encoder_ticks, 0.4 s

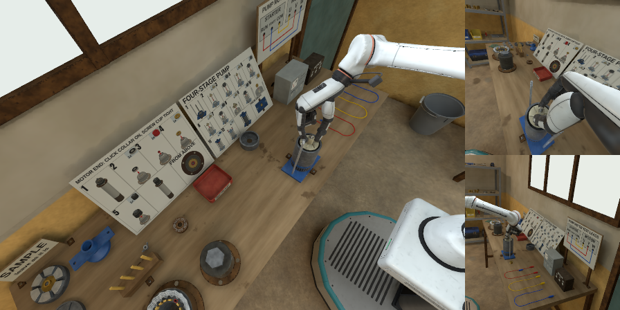R joints 16 17 93 18 88 -88, 590 35 191, -30 30 -91, 75 66 -3, 8, tips 22 46 177, 23 85 179, 9 64 88, -14 60 80, -31 60 72. Torso joints 403. Base. Camera 468 521 802, 40 -36 -84, -75 -66 -8
2226,2237,3102,2258,3052,1044,8,22,46,177,23,85,179,9,64,88,-14,60,80,-31,60,72,403,0,0,2048

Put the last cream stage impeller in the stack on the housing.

2225,2237,3101,2257,3052,1046,17,22,38,177,21,94,179,9,63,91,-14,58,83,-31,59,75,403,0,0,2048
